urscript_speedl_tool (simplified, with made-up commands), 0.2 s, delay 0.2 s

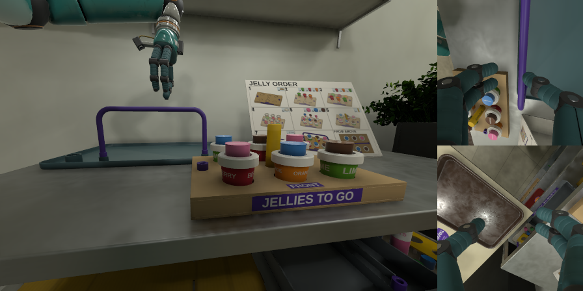R 373 -119 2, 0 100 0, -74 0 68, 67, tips 0 -43 145, 12 42 146, -12 42 147. L -141 -76 422, -4 97 -24, -8 24 97, 32, tips 0 25 145, 12 -24 146, -12 -24 147. Base. Head 43 9. Camera 122, 0 16 99, 100 0 0

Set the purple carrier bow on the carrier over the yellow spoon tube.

right: speedl(in_tool([0.000, 0.000, 0.000, 0.00, 0.00, 0.00]), a=5)
right: rq_move(118)
right: set_thumb([0.000, 0.000, 0.000])
right: set_index([0.000, 0.000, 0.000])
right: set_middle([0.000, 0.000, 0.000])
left: speedl(in_tool([0.080, 0.064, 0.051, 0.05, 0.14, -0.27]), a=5)
left: rq_move(189)
left: set_thumb([0.000, 0.000, 0.000])
left: set_index([0.000, 0.000, 0.000])
left: set_middle([0.000, 0.000, 0.000])
set_base([0.000, 0.000, 0.00])
set_head([0.00, 0.00])
